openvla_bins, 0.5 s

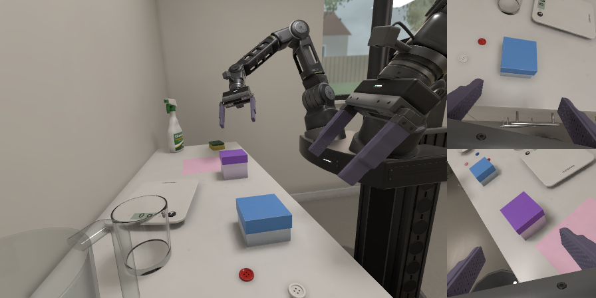R 51 -105 752, -4 86 -50, -93 16 34, 110. L 185 18 348, -55 78 28, 4 -31 95, 110. Camera 239, -7 -97 -23

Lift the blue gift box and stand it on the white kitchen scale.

110 166 107 151 63 134 255 93 166 141 112 104 104 255
